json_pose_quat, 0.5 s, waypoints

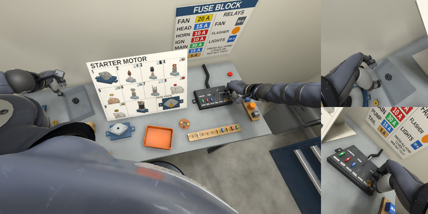R 615 -142 48, 4 3 -100, 72 69 5, 0, tips 15 41 121, 19 52 125, 7 44 64, -10 42 57, -21 42 52. L 278 574 160, 0 0 -100, -75 -66 0, 44, tips 15 -17 124, 23 -77 125, 6 -76 125, -10 -40 66, -21 -39 60. Base. Head 23 63. Camera 108 26 708, 42 17 -89, 39 -92 0
{"right": {"position": [0.615, -0.142, 0.048], "rotation": [0.011, 0.392, 0.920, 0.024], "gripper": 0.000, "thumb": [0.015, 0.041, 0.121], "index": [0.019, 0.052, 0.125], "middle": [0.007, 0.044, 0.064], "ring": [-0.010, 0.042, 0.057], "little": [-0.021, 0.042, 0.052]}, "left": {"position": [0.278, 0.574, 0.160], "rotation": [0.001, -0.912, 0.411, -0.001], "gripper": 0.044, "thumb": [0.015, -0.017, 0.124], "index": [0.023, -0.077, 0.125], "middle": [0.006, -0.076, 0.125], "ring": [-0.010, -0.040, 0.066], "little": [-0.021, -0.039, 0.060]}, "base": [0.000, 0.000, 0.000], "head": [0.398, 1.099]}

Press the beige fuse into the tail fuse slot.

{"right": {"position": [0.614, -0.144, 0.045], "rotation": [0.008, 0.391, 0.920, 0.017], "thumb": [0.015, 0.042, 0.121], "index": [0.019, 0.048, 0.124], "middle": [0.007, 0.044, 0.065], "little": [-0.021, 0.041, 0.053]}, "left": {"position": [0.278, 0.573, 0.160], "middle": [0.006, -0.075, 0.125], "ring": [-0.010, -0.040, 0.067]}, "head": [0.397, 1.099]}
